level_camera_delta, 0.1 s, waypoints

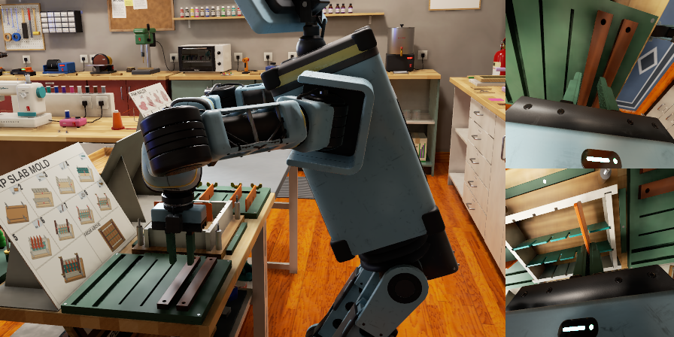R -186 460 1332, 0 100 0, -19 0 -98, 3. L -169 504 1110, 0 100 0, 98 0 -19, 30. Base. Camera 555, -1 26 97, 100 2 0

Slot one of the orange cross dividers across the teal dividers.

R500503501499500500497 L500500500499501499500 B499500500
